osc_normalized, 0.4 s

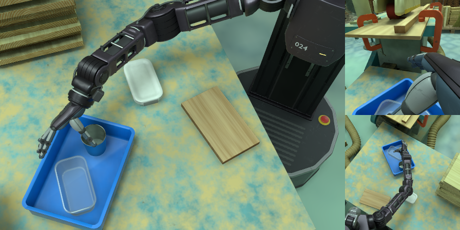R 672 -445 761, 54 48 -69, 70 -71 5, 81, tips 14 -19 100, 20 107 95, 3 109 100, -13 112 91, -33 105 70. Camera 993 -64 1719, -47 -18 -86, -43 90 5

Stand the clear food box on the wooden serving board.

[0.000, -0.001, -0.214, 0.000, 0.000, 0.000, -1.00, 0.000, 0.000, 0.000, 0.000, 0.000, 0.000, 0.000, 0.000, 0.000, 0.000, 0.000, 0.000, 0.000, 0.000, 0.000]
